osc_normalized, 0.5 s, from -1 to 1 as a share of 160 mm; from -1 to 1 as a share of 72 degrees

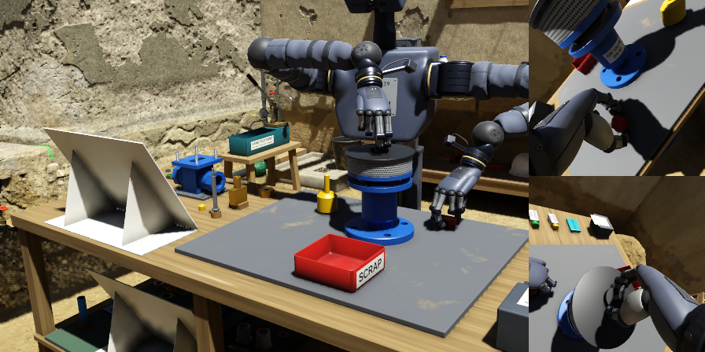R 519 138 231, 0 0 -100, 88 47 0, 34, tips 16 23 124, 24 72 125, 5 72 125, -10 40 58, -21 40 53. L 417 281 31, 0 0 -100, -86 52 0, 46, tips 15 -16 124, 24 -77 125, 6 -77 125, -10 -40 66, -22 -39 59. Camera 1776 532 536, -84 -47 -27, -48 88 -5

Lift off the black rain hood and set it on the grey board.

[0.003, -0.130, 0.295, 0.001, 0.003, 0.014, 0.61, 0.000, 0.000, 0.000, 0.000, 0.000, 0.000, 0.000, 0.000, 0.000, 0.001, 0.007, -0.006, -0.003, 0.006, -0.005, -0.003, 0.003, 0.085, 0.000, 0.000, 0.000, 0.05, 0.000, 0.000, 0.000, 0.000, 0.000, 0.000, 0.000, 0.000, 0.000, 0.000, 0.000, 0.000, 0.000, 0.000, 0.000]
